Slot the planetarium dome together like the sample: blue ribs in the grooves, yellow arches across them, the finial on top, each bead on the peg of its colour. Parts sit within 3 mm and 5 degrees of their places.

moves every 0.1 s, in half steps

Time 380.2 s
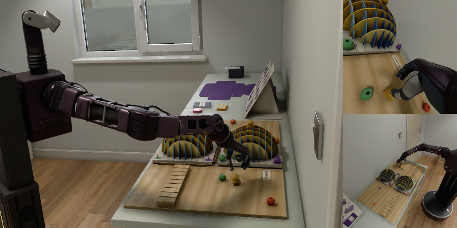C518 R547661571500600500596500530031t513518604i518561605m504561605r492532549l482532546e472600525

R485534484
R493530497
R497516502
R498504501
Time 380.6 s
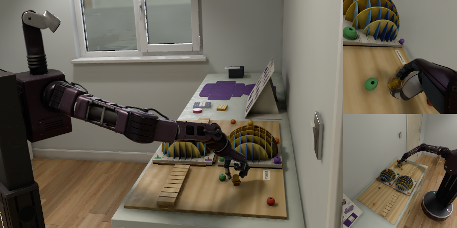C518 R545667569500600500595500530031t513518604i518561605m504561605r492532549l482532546e471601524

hold
hold
Rt500506500i500494500m500493500
Rt500508500i500493500m500492500
hold
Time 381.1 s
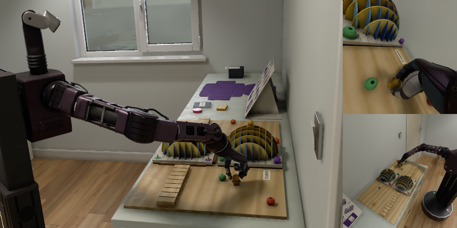C518 R545667568500600500596500530022t513522604i518556605m504556605r492532549l482532546e471601524

Ri500497500
Rt500504500i500497500m500498500
Rt500505500i500496500m500497500
Rt500507499i499495499m499495500
Rt500508498i499494498m499495499
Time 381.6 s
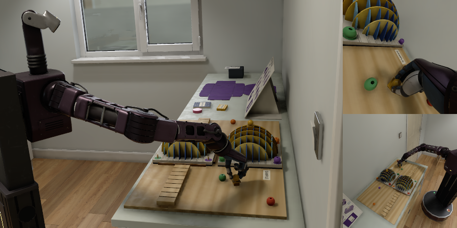C518 R545666569500600500596500530017t513524605i518554606m503554606r492532549l482532546e471601524

Rt500510497m500494498
Rt500511496i500496498m501495497
hold
hold
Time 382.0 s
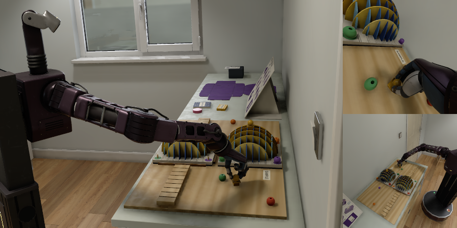C518 R545667568500600500596500530016t513525604i518554605m503553605r492532549l482532546e471601524

R497482502
R496458505
R489426517499494498500
R480404535500484500500
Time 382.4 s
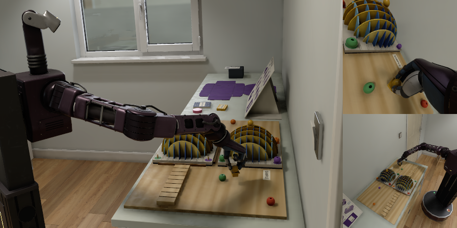C518 R544656571500600500595500532016t513525604i518554605m503554605r492532549l482532546e471599522

R463410565500470500500
R449426590500458500500
R442442605500452500500
R439450609501450502500e519494528
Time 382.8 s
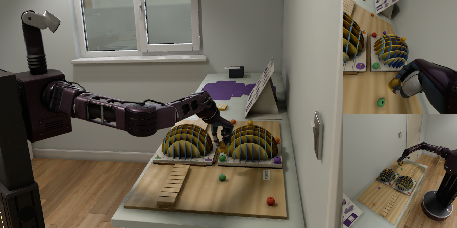C518 R534641590500600500580500560016t513525604i518554605m503554605r492532549l482532546e472596523

R439452609501450502500e521494536
R439450611500450500500e527496549
R438452610500452500500e528494554
R439452609500450500500
